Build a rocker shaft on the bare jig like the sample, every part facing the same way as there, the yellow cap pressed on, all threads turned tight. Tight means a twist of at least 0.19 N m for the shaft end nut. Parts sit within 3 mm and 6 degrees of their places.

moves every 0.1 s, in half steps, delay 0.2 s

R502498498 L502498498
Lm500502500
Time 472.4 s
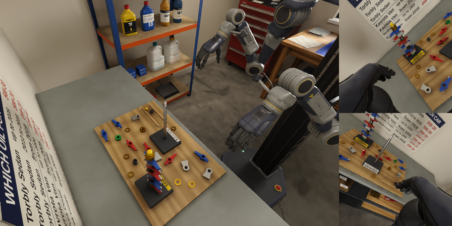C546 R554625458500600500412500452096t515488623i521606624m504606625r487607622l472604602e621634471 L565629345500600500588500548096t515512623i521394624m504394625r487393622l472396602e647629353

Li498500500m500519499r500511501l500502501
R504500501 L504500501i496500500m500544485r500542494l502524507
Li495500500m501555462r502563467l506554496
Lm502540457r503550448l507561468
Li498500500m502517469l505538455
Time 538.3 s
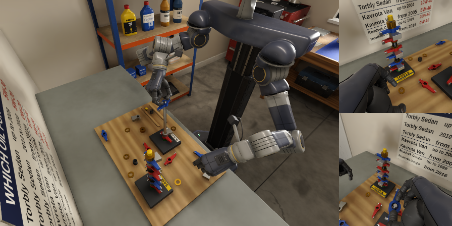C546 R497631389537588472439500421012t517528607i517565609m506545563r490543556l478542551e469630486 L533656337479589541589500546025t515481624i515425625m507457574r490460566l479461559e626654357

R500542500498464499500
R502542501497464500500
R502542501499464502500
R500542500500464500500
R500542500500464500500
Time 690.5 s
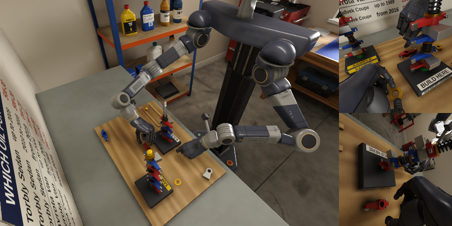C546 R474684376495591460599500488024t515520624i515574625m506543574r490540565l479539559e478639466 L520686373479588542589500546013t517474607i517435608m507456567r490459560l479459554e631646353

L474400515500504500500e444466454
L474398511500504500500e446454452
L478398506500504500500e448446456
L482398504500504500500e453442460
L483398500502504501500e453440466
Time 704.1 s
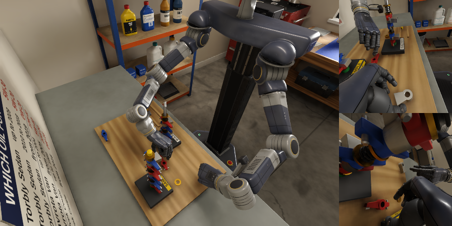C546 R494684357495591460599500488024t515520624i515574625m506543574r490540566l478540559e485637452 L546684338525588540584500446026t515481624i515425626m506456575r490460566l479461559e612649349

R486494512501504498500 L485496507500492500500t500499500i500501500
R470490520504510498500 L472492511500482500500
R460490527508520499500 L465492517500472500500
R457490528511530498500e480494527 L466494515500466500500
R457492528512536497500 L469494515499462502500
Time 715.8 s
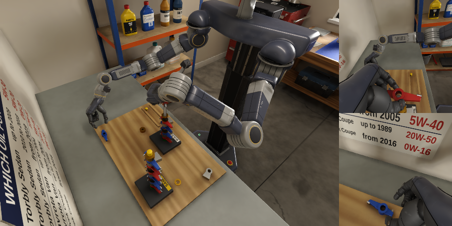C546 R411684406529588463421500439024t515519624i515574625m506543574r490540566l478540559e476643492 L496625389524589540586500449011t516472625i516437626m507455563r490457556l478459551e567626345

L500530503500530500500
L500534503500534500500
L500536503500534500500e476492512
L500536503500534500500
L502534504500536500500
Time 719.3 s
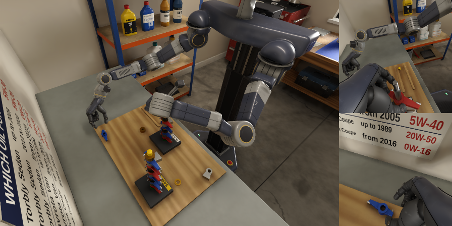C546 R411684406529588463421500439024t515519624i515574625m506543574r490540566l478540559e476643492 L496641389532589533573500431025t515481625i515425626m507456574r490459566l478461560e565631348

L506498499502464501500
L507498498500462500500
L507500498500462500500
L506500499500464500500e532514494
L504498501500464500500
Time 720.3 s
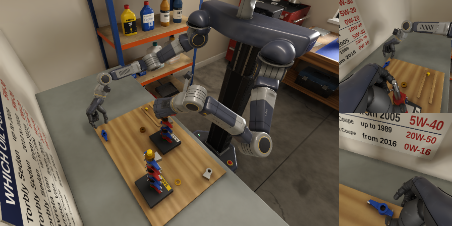C546 R411684406529588463421500439024t515519624i515574625m506543574r490540566l478540559e476643492 L497641389504588547600500492025t515481625i515425626m507456574r490459566l478461560e582641346

L504500501500462500500
L507498500500464500500e508504499
L507498500500464500500
L506500502500464500500
L505500504500462500500
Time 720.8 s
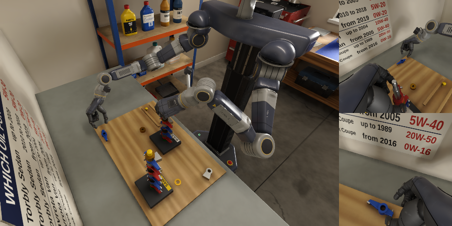C546 R411684406529588463421500439024t515519624i515574625m506543574r490540566l478540559e476643492 L497641389487588545596500527025t515481625i515425626m507456574r490459566l478461560e586644347

L505500504500462500500
L504498501500464500500
L504498501500464500500
L505500504498462499500e473488503
L505500504498462499500
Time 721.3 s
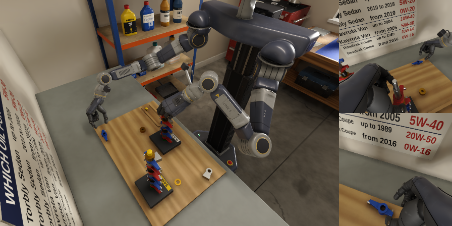C546 R411684406529588463421500439024t515519624i515574625m506543574r490540566l478540559e476643492 L497641389472588538581500559025t515481625i515425626m507456574r490459566l478461560e584646349

L504500501500466500500
L503510502500480500500
L503518502
L503516500
L503510500
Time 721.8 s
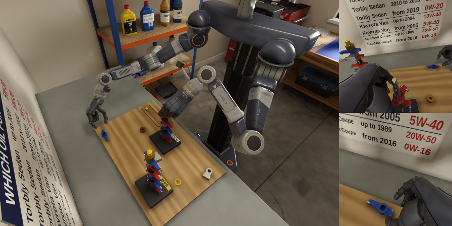C546 R411684406529588463421500439024t515519624i515574625m506543574r490540566l478540559e476643492 L497643389463589529562500578025t515481625i515425626m507456574r490459566l478461560e577644350

L503506500
hold
hold
Lt500495500i500506500
Lt500494500i500507500
Lt500494500i500507500
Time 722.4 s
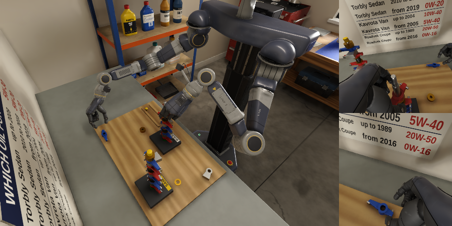C546 R411684406529588463421500439024t515519624i515574625m506543574r490540566l478540559e476643492 L497645389463589529562500578025t515481625i515426626m507456574r490459566l478461560e579646351

Lt500495500i500507500
Lt500495500i500507500
Lt500495499i500503499
Lt500497500
Lt500495499i501508498l501500499
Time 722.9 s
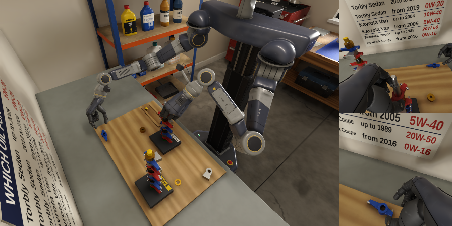C546 R411684406529588463421500439024t515519624i515574625m506543574r490540566l478540559e476643492 L497645389463589529562500578013t515473625i515435626m507456574r490459566l478461560e579646351

Lt501491498i502513497m500500497r500500498l501499498
Lt501488497i502516496r500500497l501500497
Lm500500497l501500497
L503498502m500500497r500500497l501500497
L503496502m500500497r500500497
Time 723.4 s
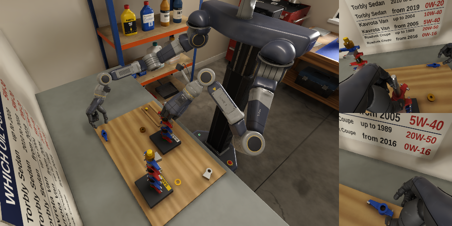C546 R411684406529588463421500439024t515519624i515574625m506543574r490540566l478540559e476643492 L497645389463589529562500578011t515472625i515436626m507456572r490459563l479461557e579646351

L502496501500514500500m500500497l500500498
L503498500500528500500m500500497r500500497l500500498e527500487
L501498498502532501500
L501498498502534501500t502489497m500500497r500499497l500499498
L500498500500534500500
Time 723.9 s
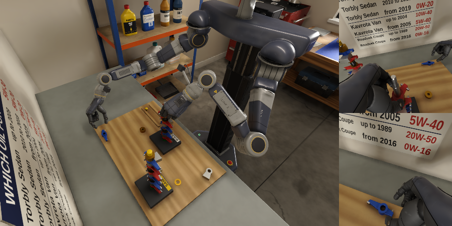C546 R411684406529588463421500439024t515519624i515574625m506543574r490540566l478540559e476643492 L497645389469589534574500567011t515472625i515436626m507456567r490460559l479461554e583646349

L500498500500534500500m500500497
L500498500500534500500m500499498r500499499l500499499
L501498498500532500500
L500498500500532500500e510492490
L500498500502534501500r499499499l500499499
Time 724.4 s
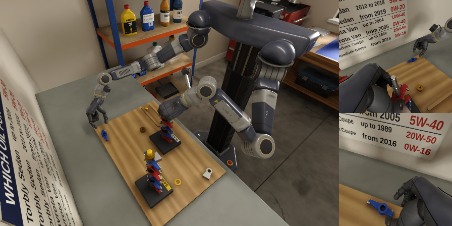C546 R411684406529588463421500439024t515519624i515574625m506543574r490540566l478540559e476643492 L497645389482589542592500540011t515472625i515436626m507455563r490458557l478459552e587646348

L500496500502534501500
L500496500500532500500
L500498500499532502500
L502500501500530500500
L502498501500520500500
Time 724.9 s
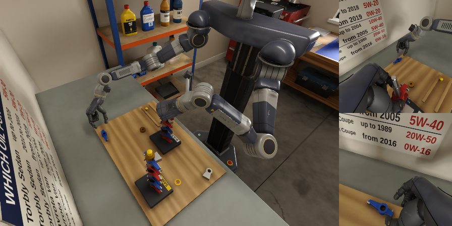C546 R411684406529588463421500439024t515519624i515574625m506543574r490540566l478540559e476643492 L497644388496589546600500509011t515472625i515436626m507455563r489457556l478458551e587644346

hold
hold
hold
L504500501500488500500
L504500501500478500500e511504498
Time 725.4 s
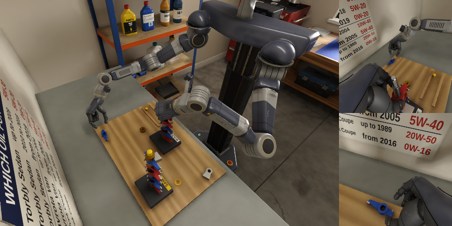C546 R411684406529588463421500439024t515519624i515574625m506543574r490540566l478540559e476643492 L497644389500588547600500501011t515472625i515437626m507455563r489457556l478458551e586643346

L504500501500482500500
L504500501
hold
hold
L504500501t502491497i502510497
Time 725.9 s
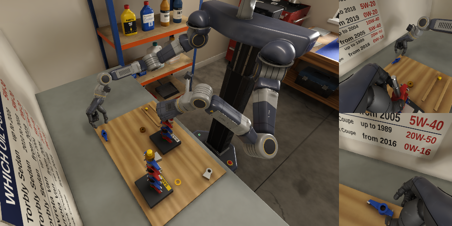C546 R411684406529588463421500439024t515519624i515574625m506543574r490540566l478540559e476643492 L497645389494588546599500512011t515472625i515437626m507455563r489457556l478458551e588644346

Lt501497499i501503499
Lt500501500i500499500
Lt500502500i499498500
Lt500504500i499498500
Lt500505500i500497499
Lt500508500i500490499m500502503r500500503l501502504
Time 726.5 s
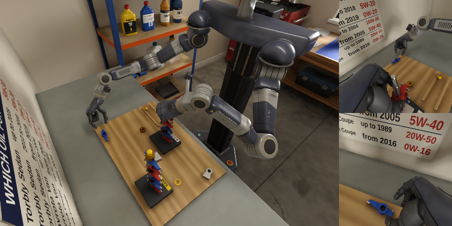C546 R411684406529588463421500439024t515519624i515574625m506543574r490540566l478540559e476643492 L497645389495588546599500512014t515473624i515434626m507455563r489457556l478458551e588644346

Lt500505500i500492499m499501506r500501504l500501503
Li500495500m499500507r500502507l501502506
Lm500500506r500501504l500501503
Li500501500m500500505r500499503l500500503
Lr500500502l500500502
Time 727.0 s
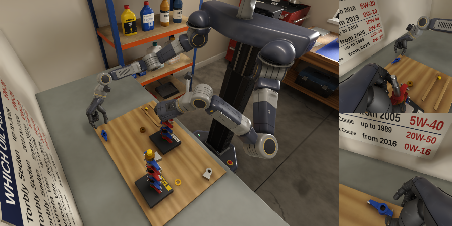C546 R411684406529588463421500439024t515519624i515574625m506543574r490540566l478540559e476643492 L497645389495588546599500512025t515480624i515425625m506456570r490459562l478460556e588644346

Lm500500502
Lr500500502
Lr500500502l501500501
L502498501t500501500i500499500
L502490501r500501501
L504480498
L507478488500502500500
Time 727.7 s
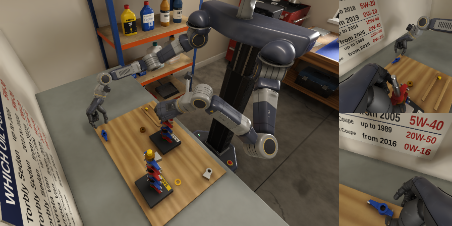C546 R411684406529588463421500439024t515519624i515574625m506543574r490540566l478540559e476643492 L497644389495588546599500512025t515481624i515425625m506456574r490459566l479461559e587643346

L511480471500504500500
L524492453500510500500
L538504441500518500500
L552522434500524500500e547512500
L560536430500528500500e552516504
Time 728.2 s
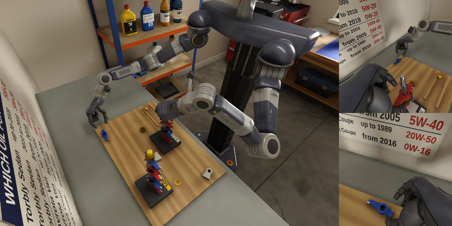C546 R411684406529588463421500439024t515519624i515574625m506543574r490540566l478540559e476643492 L500640383496589546600500508026t514482624i515425625m506456574r490460566l479461559e589642344

L564548433500532500500e547518507
L564554438500534500500
L561558441500534500500
L559562444500536500500
L560564445497536500500
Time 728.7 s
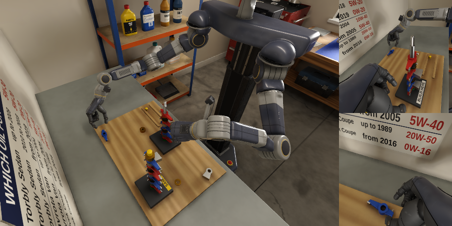C546 R411684405529588463421500439024t515519624i515574625m506543574r490540566l478540559e476643492 L518653363510588546598500478026t514482624i515425625m506456574r490460566l479461559e604647347

L562564446497534500500
L561566448500532500500e512492494
L558566451500532500500e510488490
L553562455497528500500e509480484
L545556459497522500500e508478486
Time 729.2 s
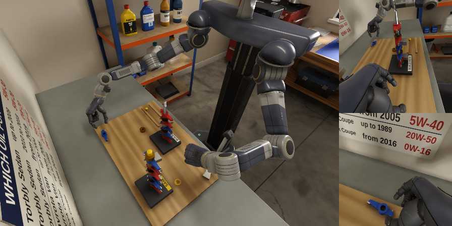C546 R411684406529588463421500439024t515519624i515574625m506543574r490540566l478540559e476643492 L533669349523588541587500451026t514482624i515425625m506456574r490460566l479461559e607648347

L537544467498514499500e502486491
L527532477500508500500e498494496
L514516488
hold
hold
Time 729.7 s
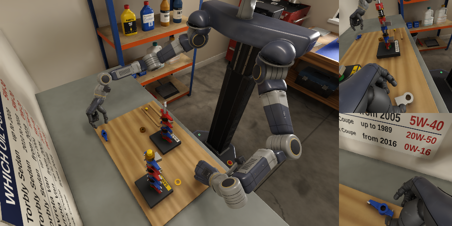C546 R411684405529588463421500439024t515519624i515574625m506543574r490540566l478540559e476643492 L545683339530588537577500437026t514482624i515425625m506456574r490460566l479461559e610644345

L500498503
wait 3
L500500503
hold
L500498503
hold
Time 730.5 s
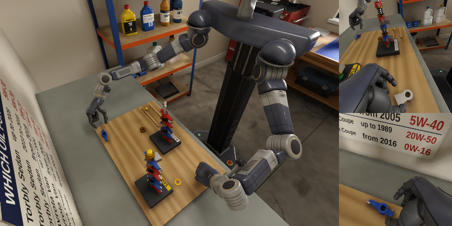C546 R411684405529588463421500439024t515519624i515574625m506543574r490540566l478540559e476643492 L545684339530588536577500436026t514482624i515425625m506456574r490460566l479461559e610644345

hold
L507524520
L513546537500502500500
L515548533
L512538521
L507528510
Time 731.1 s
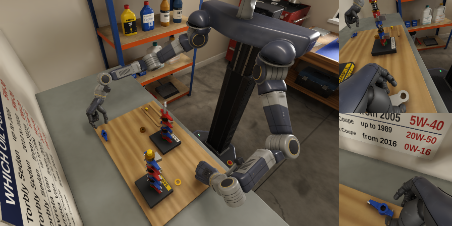C546 R411684405529588463421500439024t515519624i515574625m506543574r490540566l478540559e476643492 L546690344530588536577500436026t514482624i515425625m506456574r490460566l479461559e611648348

L505518504
L503508502
hold
hold
Lt500496500i500503500
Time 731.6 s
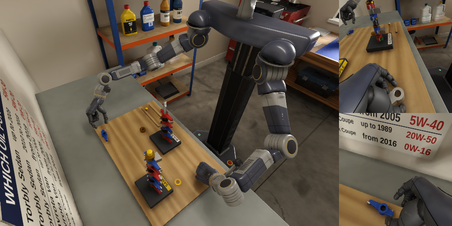C546 R411684405529588463421500439024t515519624i515574625m506543574r490540566l478540559e476643492 L548696345530588536577500436026t514482624i515425625m506456574r490460566l479461559e613651351

Lt500495500i500504500
Li500504500
Lt500496500i500504500
Lt500496500i500504500
Li500504500
Lt500496500i500504500
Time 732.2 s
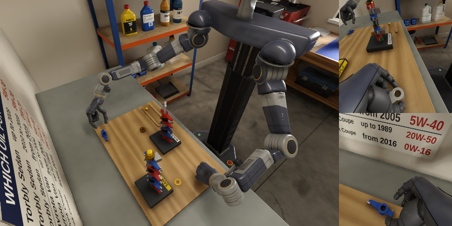C546 R411684405529588463421500439024t515519624i515574625m506543574r490540566l478540559e476643492 L548696345530588536577500436018t515476624i515429625m506456574r490460566l479461559e613651351

Lt500496500i500504500
Lt500499500i500502500
Lt501495499i501506499r500500499
Lt501488497i502512497m500500497r500500497l500500498
Lt502483495i503516495
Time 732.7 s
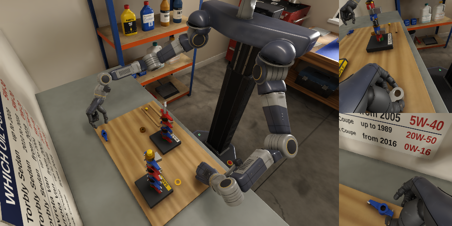C546 R411684405529588463421500439024t515519624i515574625m506543574r490540566l478540559e476643492 L548696345530588536577500436014t515473625i515433626m506456574r490460566l479461559e613651351

Li502515495m500500497r500500497l501500497
L502490501t502483495i502516495m500500497r500500497
L500480503t501483495m500500497l501499498
L498470503498498499500m500500497r500500497l500499498
L495460506500494500500m500500497l500500498
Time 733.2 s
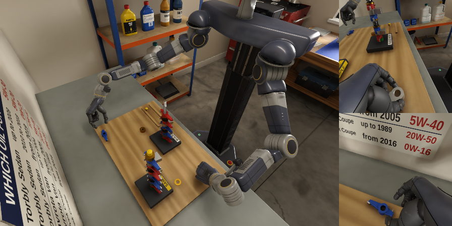C546 R411684405529588463421500439024t515519624i515574625m506543574r490540566l478540559e476643492 L548694345530588536577500436011t515471624i516434625m507456569r490460562l479460555e613651351

L488446513500482500500m500500497r500499497l500500498e514496498
L479434522500472500500e520500503
L473432530500466500500m500500497r500499498l500499498e517506507
L469436532500462500500e512508511
L466440532500462500500m500499498r500499498
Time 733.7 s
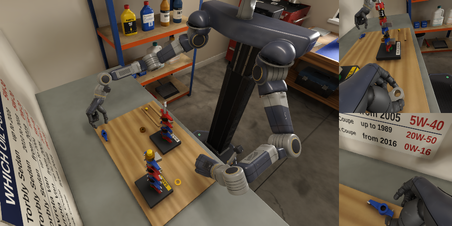C546 R411684405529588463421500439024t515519624i515574625m506543574r490540566l478540559e476643492 L543681349524588540586500448011t515471624i516434625m507456565r490459558l478460553e616651351

L466444532502462501500
L466448532502462501500
L468448533500464500500
L468448533500464500500
L469450532500462500500
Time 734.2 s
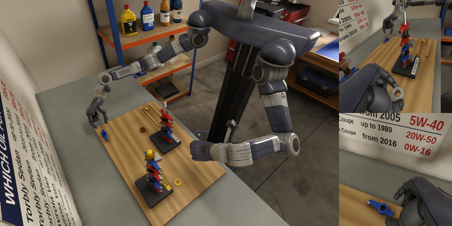C546 R411684405529588463421500439024t515519624i515574625m506543574r490540566l478540559e476643492 L532664358507589546599500485011t515471624i516434625m507455563r490458556l478459551e618654354

L470450530502462501500e496494492
L470448530502462501500
L470448530500462500500
L470448530500462500500
L469446529500462500500
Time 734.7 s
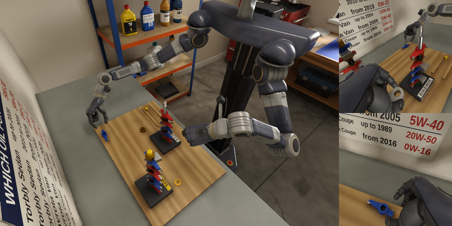C546 R411684405529588463421500439024t515519624i515574625m506543574r490540566l478540559e476643492 L523651365492589546599500517011t515471624i516434625m507455563r490458556l478459551e617653353

L470444527503462500500
L471442529503464500500
L471440529500464500500
L469438529500462500500
L466438529500462500500e414422469
